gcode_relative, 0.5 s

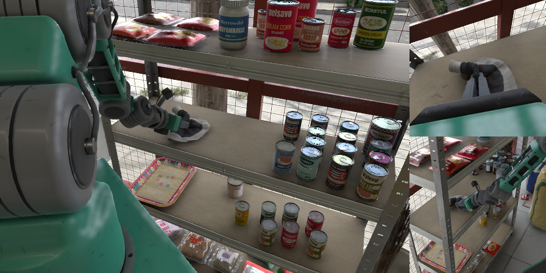R 546 482 753, 76 30 -57, 36 -93 -1, 8. Camera 59 -277 1288, 51 67 -55, 79 -61 -1

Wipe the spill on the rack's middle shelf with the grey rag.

G91 G1 X6.8 Y-55.6 Z-0.1 A0.0 B0.0 C0.0 S6.0
